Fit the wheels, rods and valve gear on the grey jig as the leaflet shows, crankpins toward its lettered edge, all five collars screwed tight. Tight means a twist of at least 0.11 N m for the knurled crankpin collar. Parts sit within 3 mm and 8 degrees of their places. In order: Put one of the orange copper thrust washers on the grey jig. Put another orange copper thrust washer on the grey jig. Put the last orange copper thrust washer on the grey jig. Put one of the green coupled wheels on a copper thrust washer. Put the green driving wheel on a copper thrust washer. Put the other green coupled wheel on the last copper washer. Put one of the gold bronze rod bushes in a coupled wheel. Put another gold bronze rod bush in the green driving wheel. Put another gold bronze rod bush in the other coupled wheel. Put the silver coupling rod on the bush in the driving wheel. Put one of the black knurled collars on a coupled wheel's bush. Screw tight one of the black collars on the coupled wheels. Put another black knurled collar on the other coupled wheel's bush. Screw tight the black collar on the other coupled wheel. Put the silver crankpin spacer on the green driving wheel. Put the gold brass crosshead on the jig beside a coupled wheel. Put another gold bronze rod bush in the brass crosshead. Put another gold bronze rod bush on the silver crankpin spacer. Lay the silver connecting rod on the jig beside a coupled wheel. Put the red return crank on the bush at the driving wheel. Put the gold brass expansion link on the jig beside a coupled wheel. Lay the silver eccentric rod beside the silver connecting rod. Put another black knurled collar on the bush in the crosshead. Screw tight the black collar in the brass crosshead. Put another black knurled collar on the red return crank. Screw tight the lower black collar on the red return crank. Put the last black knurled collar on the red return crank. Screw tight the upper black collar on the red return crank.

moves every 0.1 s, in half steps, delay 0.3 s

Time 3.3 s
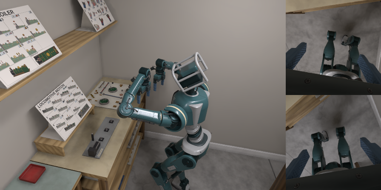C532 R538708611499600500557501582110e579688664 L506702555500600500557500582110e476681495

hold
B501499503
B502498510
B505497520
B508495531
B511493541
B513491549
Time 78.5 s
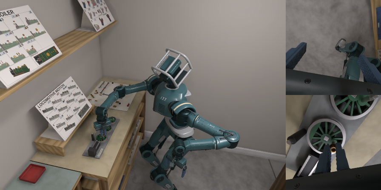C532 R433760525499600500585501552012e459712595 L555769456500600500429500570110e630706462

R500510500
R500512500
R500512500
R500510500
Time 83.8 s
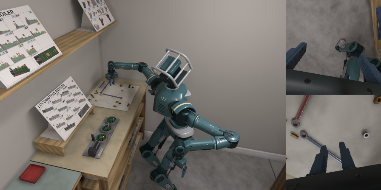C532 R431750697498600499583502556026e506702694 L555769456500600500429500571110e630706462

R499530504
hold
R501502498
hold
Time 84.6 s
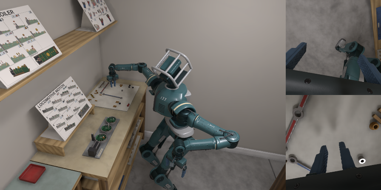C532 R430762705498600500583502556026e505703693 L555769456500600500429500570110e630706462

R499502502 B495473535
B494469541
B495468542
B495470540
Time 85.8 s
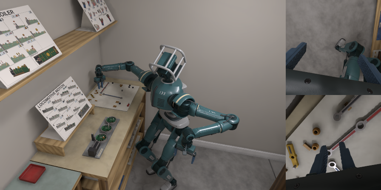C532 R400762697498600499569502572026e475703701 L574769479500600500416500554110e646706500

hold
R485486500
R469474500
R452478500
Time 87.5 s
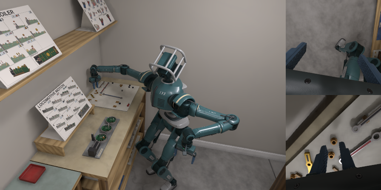C532 R388762696498600499569502572026e463708691 L574769479500600500416500554110e646706500

R500532500
R500518500
hold
hold
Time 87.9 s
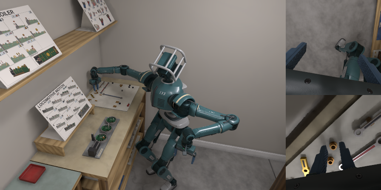C532 R388769697498600499569502573026e463709691 L574769479500600500416500554110e646706500

R500500500501500498474
hold
hold
hold
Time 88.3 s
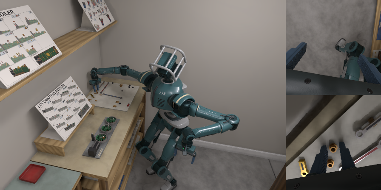C532 R388770697498600499569502573025e463710691 L574769479500600500416500554110e646706500

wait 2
R500494500
R501482498
R501454496
R503428490
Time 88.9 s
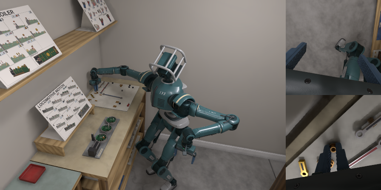C532 R388770697499600499569501573012e462710690 L574769479500600500416500554110e646706500

R508406471
R516400446
R527424416
R535458393
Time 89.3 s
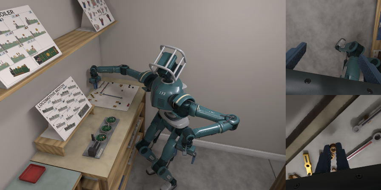C532 R388762696499600499569501573012e463708691 L574769479500600500416500554110e646706500

R541484378
R542496375
R542502373
R540504372
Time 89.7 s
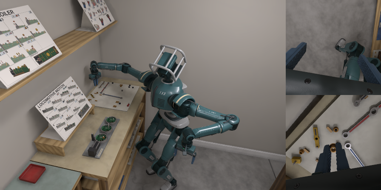C532 R393746680499600500569501573012e466705694 L574769479500600500416500554110e646706500

R540502374
R540502372
R542502373e462506465
R542502373
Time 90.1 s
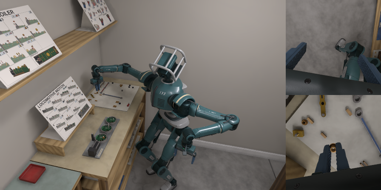C532 R404745651499600500569501573012e464706692 L574769479500600500416500554110e646706500

R542500375
R542502373
R540500372
R540500374
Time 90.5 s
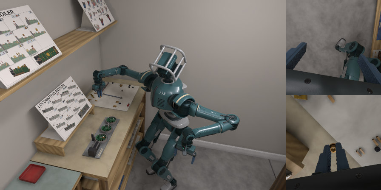C532 R413745625499600500569501573012e455708682 L574769479500600500416500554110e646706500

R542500375e455504413
R542500373e459496406
R540500374e464486401
R539500378e472488397
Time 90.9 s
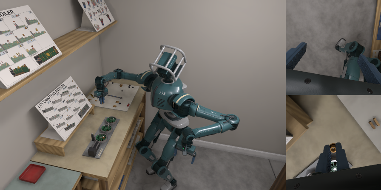C532 R421745602500600500569500573012e447711670 L574769479500600500416500554110e646706500

R537500386e480494397
R534500395e488496406
R531502409
R528504420
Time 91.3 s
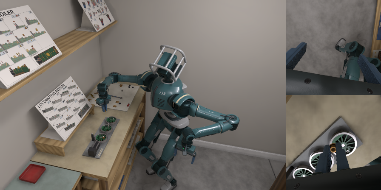C532 R430745577500600500569500573012e440709648 L574769479500600500416500554110e646706500

R521506435
R515510452
R507516473
R503520490
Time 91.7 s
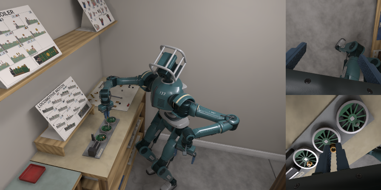C532 R437746555500600500569500573012e439708627 L574769479500600500416500554110e646706500

R501514498
hold
R500502500
hold
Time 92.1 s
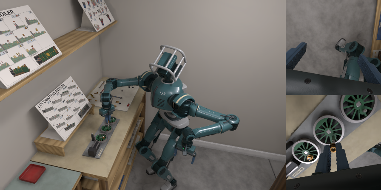C532 R439749550500600500569500573012e440710624 L574769479500600500416500554110e646706500

hold
hold
R500502500
R500504500498502499500
R500508500
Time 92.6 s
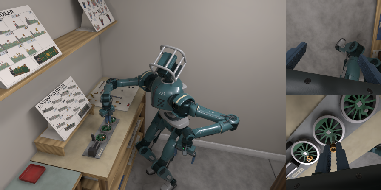C532 R439750550500600499569500573012e440710624 L574769479500600500416500554110e646706500

R500510500
R501512498
R501510498
R500510500
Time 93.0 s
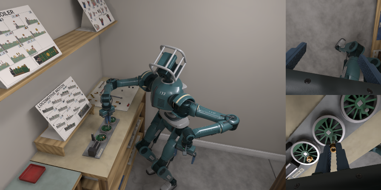C532 R439751550500600498569501572012e440711624 L574769479500600500416500554110e646706500

R500510500
R500512500
R502512501
R502512501
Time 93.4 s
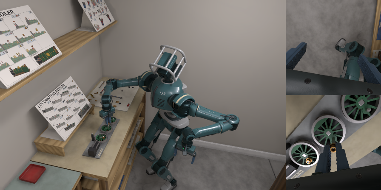C532 R439753550500600498569501572012e440712624 L574769479500600500416500554110e646706500

R500510500
R500510500
R500510500
R500512500
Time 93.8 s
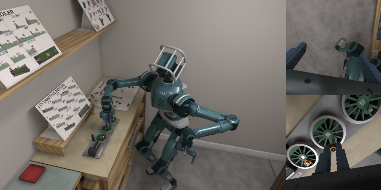C532 R439756550500600499569501572012e440713625 L574769479500600500416500554110e646706500

R500512500
R500510500
R500510500
R500510500
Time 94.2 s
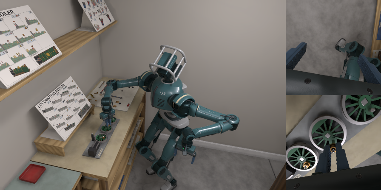C532 R439758550500600499569501572012e440714625 L574769479500600500416500554110e646706500

R500512500
R500512500
R500512500
R500510500
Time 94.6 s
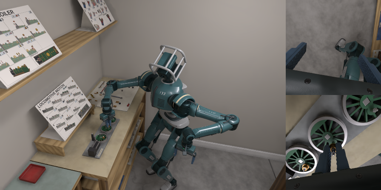C532 R439760550500600499569501572012e440715625 L574769479500600500416500554110e646706500

R500510500
R500510500
R500512500
R500512500
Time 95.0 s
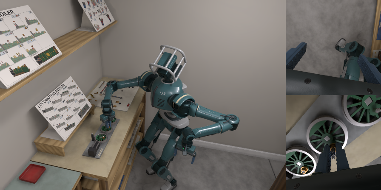C532 R439763550500600499569501572012e440716625 L574769479500600500416500554110e646706500

R500512500
R500508500
hold
hold
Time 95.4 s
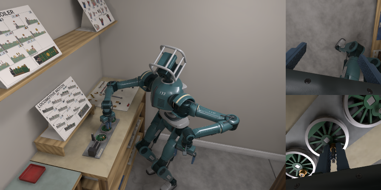C532 R439765550500600499569501572012e441717625 L574769479500600500416500554110e646706500

R500500500
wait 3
R500500500500500500514
R500500500500500500508
hold
hold
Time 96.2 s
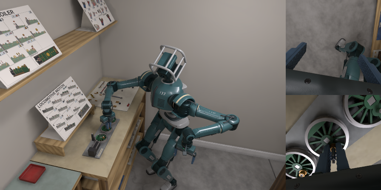C532 R439765550500600499569501572012e440717625 L574769479500600500416500554110e646706500

hold
hold
R500484500
R500464500
R500438500
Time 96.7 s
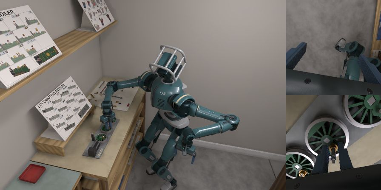C532 R439765550500600499569501572020e440717625 L574769479500600500416500554110e646706500

R498426508500502500500
R491440549500508500500
R482468599502516501506
R474488628500524500500
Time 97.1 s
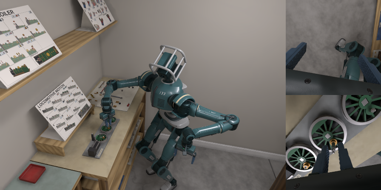C532 R439754550500600498570501572020e440712625 L574769479500600500416500554110e646706500

R475496632501530498500
R474498628501534498500
R474500630502540501500
R471502631502544501500
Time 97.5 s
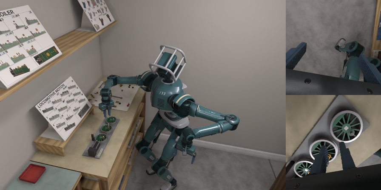C532 R434749574500600498580501560026e440710647 L573769479500600500416500554110e646706500

R467502630500546500500
R465500631501548498500
R464500627502546499500
R462500626502548501500
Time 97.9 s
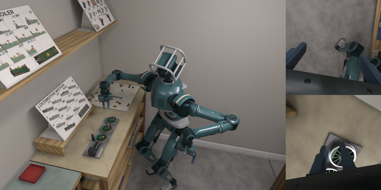C532 R428749597499600498593501537026e446710666 L574769479500600500416500554110e646706500

R458500625502548501500
R454500624500546500500
R452500626500544500500
R450500623502542501500
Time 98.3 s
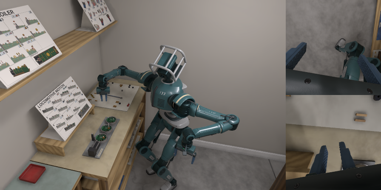C532 R419749627499600499600501499026e461707689 L574769479500600500416500554110e646706500

R448500623502540501500
R447500622502534501500
R448500618502528501500
R449504613502522501500
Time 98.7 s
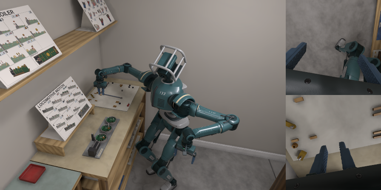C532 R408749653499600499595500468026e469705696 L574769479500600500416500554110e646706500

R454510604501514502500
R462522587501506502500
R469534568
R478544544
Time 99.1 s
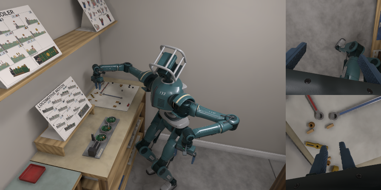C532 R398750674499600499588500453026e470705697 L574769479500600500416500554110e646706500

R487546524
R495538509
R499528502500500500500
R500516500
